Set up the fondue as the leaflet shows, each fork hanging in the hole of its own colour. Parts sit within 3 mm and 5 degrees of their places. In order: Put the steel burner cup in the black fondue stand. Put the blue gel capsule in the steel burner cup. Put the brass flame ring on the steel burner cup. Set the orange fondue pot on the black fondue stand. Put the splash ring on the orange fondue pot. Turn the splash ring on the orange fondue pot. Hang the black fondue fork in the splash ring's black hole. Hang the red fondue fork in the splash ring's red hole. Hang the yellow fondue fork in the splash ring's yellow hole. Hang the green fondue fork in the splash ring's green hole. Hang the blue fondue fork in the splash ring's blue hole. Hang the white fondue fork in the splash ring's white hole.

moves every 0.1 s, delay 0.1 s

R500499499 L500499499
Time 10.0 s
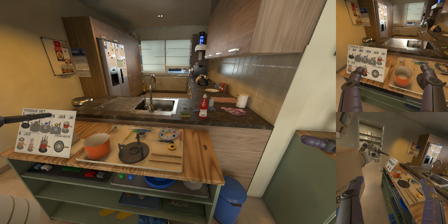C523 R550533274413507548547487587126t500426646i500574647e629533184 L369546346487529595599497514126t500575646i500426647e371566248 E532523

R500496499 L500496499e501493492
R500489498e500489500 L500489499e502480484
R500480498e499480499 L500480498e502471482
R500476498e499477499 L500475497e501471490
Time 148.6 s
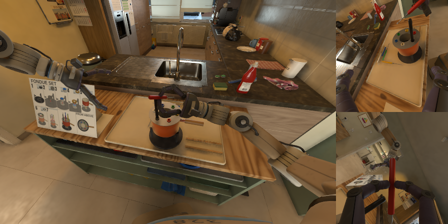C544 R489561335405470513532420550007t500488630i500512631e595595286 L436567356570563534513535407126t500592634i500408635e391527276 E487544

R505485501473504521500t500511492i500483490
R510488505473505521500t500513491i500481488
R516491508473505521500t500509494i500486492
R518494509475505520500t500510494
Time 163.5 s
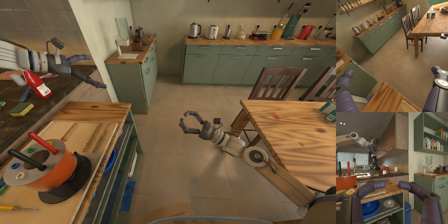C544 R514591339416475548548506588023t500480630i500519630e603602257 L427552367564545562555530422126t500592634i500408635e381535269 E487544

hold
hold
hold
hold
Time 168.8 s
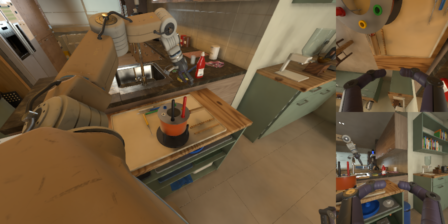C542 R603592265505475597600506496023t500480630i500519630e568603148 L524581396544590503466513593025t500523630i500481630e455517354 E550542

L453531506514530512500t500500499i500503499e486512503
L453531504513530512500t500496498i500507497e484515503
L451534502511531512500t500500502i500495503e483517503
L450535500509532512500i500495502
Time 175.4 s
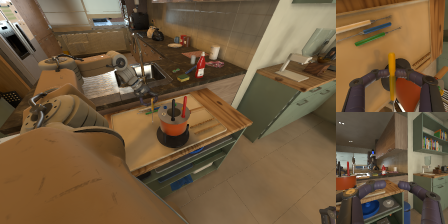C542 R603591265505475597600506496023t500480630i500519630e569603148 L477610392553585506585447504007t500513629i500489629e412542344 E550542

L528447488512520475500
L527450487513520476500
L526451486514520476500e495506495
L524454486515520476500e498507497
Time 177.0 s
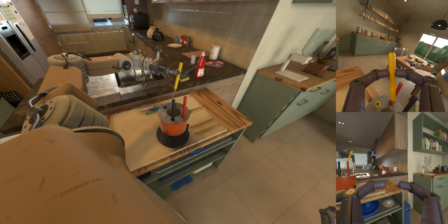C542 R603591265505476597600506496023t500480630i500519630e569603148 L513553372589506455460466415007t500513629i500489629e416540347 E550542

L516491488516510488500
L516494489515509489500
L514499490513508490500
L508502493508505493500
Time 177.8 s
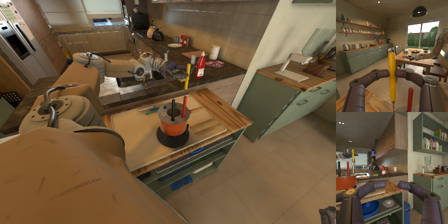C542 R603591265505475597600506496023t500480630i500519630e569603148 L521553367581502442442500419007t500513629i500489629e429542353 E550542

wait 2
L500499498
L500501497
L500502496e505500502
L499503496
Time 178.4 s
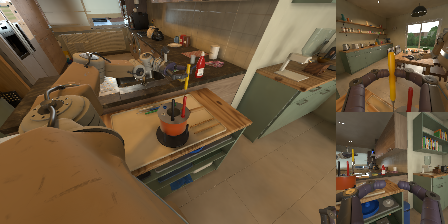C542 R603591265505476597600506496023t500480630i500519630e569603148 L521554367581502442442500419007t500513629i500489629e429542353 E550542

L499504496
L500504496
L500504496
L500504497
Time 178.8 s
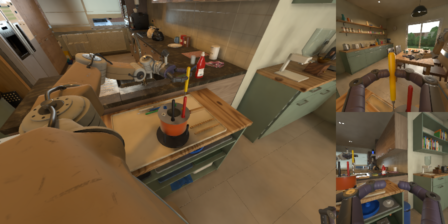C542 R603592265505476597600506496023t500480630i500519630e569603148 L521556366581502442442500418007t500513629i500489629e430542353 E550542

L499504498
L500503498
L500503498
hold
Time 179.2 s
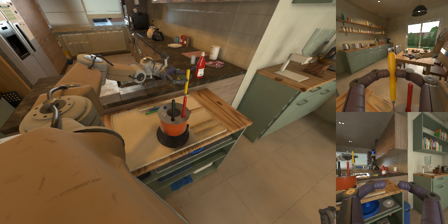C542 R603592265505476597600506496023t500480630i500519630e569603148 L521559366581502442442500419007t500513629i500489629e430543353 E550542

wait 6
L499498497
hold
hold
hold
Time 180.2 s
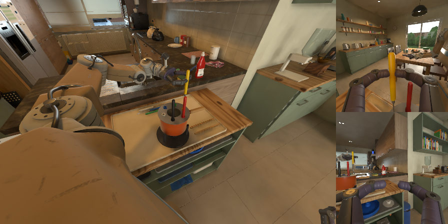C542 R603592265505475597600506496023t500480630i500519630e569603148 L521559366581502442442500419007t500513629i500489629e430543353 E550542

L500503498
L500509498
L500517498
L500524499499501500500
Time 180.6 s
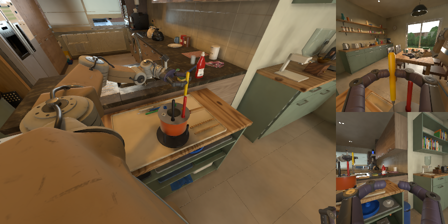C542 R603592265505476597600506496023t500480630i500519630e569603148 L521562366581502442442500419007t500513629i500489629e431545354 E550542

L500528499
L499529499e515526500
L499524498e514523499
L500520498
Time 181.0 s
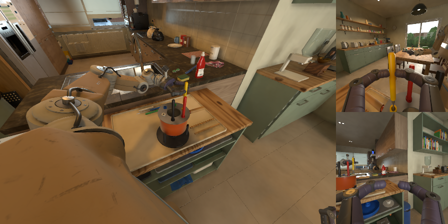C542 R603591265505476597600506496023t500480630i500519630e569603148 L521574366581502441441499419007t500513629i500489629e435553354 E550542

L500516498500500499500
L500513498
L500508498500500500500
L500504498e507508499
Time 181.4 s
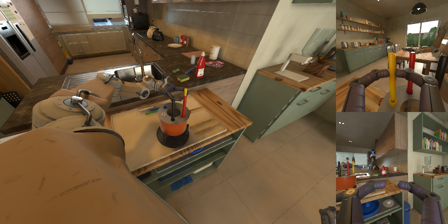C542 R603591265505476597600506496023t500480630i500519630e569603148 L521581366581501441441499419007t500513629i500489629e438560353 E550542

L500501498e506505500
hold
hold
L500498498
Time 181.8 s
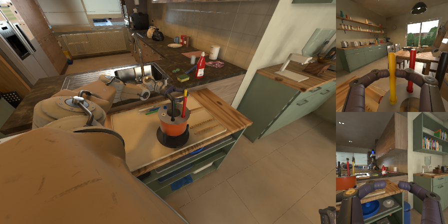C542 R603592265505476597600506496023t500480630i500519630e569603148 L521582366581501441441499419007t500513629i500489629e439562353 E550542

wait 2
Lt500493496i500512494
Lt500499500i500501500
Lt500502500i500498500
Lt500504500i500496500
Lt500506500i500494499
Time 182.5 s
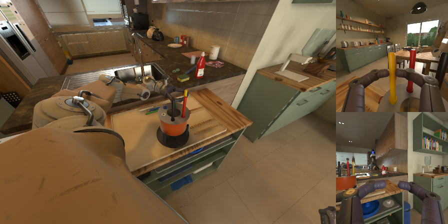C542 R603592265505475597600506496023t500480630i500519630e569603148 L521582366581501441441499419010t500514629i500487630e439562353 E550542

Lt500507501i500493500
Lt500503501i500495501
Li500498501
hold
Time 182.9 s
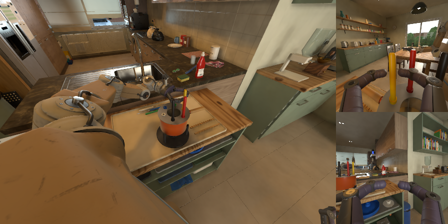C542 R603592265505476597600506496023t500480630i500519630e569603148 L521582366581501441441499419023t500521630i500481630e439562353 E550542

hold
hold
L499497499
L497495500
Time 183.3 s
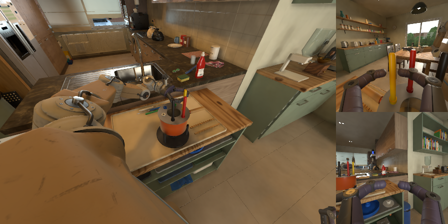C542 R603592265505476597600506496023t500480630i500519630e569603148 L521582366581501441441499419022t500520630i500481630e439562353 E550542

L493492503
L489488506
L488486509498499501500
L490484511494498503500t500496500i500504500
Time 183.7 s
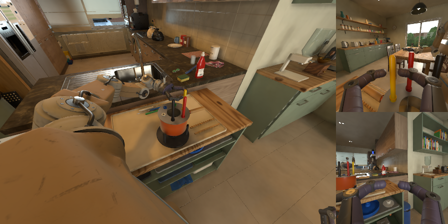C542 R603592265505475597600506496023t500480630i500519630e569603148 L518580368581501441441499419022t500520630i500481630e438561353 E550542

L497485513487496507500t500495498i500506498
L504487514481494510500t500496500i500504500
L510490516476492512500t500495498i500507497
L513493517473491514500t500500501i500500501
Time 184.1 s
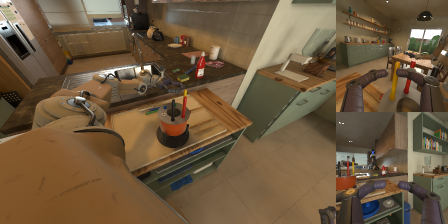C542 R603592265505476597600506496023t500480630i500519630e569603148 L517574374584499446447480418014t500516629i500485630e436560353 E550542

L514496517471490515500t500498498i500506497
L513499517472489515500t500502501i500497502
L512501518472489515500
L511504518471488515500
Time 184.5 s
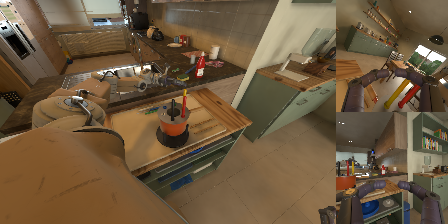C542 R603592265505476597600506496023t500480630i500519630e569603148 L523573382591498458465439429008t500514629i500489628e435557353 E550542

L509507517472488515500
L507509518472488515500
L505512518472487515500
L504514516473486515500
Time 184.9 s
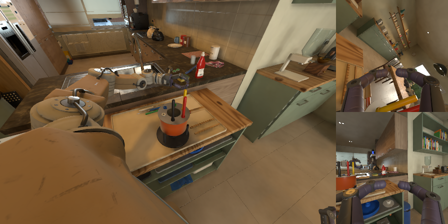C542 R603592265505475597600506496023t500480630i500519630e569603148 L527576391596504474492410458014t500516630i500485631e434555353 E550542

L502516516473486515500
L499518516474485514500
L496520515474484514500
L494521514474483514500
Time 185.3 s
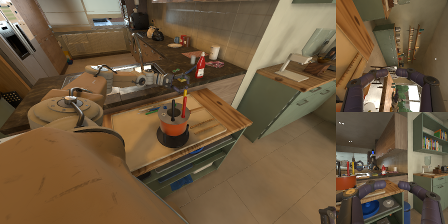C542 R603592265505475597600506496023t500480630i500519630e569603148 L528584399598517489516401498014t500516630i500485631e432552353 E550542

L492523512475483514500
L489524511476482514500
L485526511476480514500
L482526510477479514500
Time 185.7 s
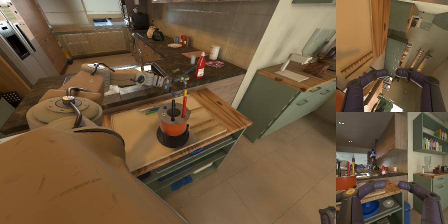C542 R603592265505475597600506496023t500480630i500519630e569603148 L525595406594535504531413539014t500516630i500485631e431550353 E550542

L479527508477479514500
L475527507478478514500
L472526505480477514500
L469525503481476514500
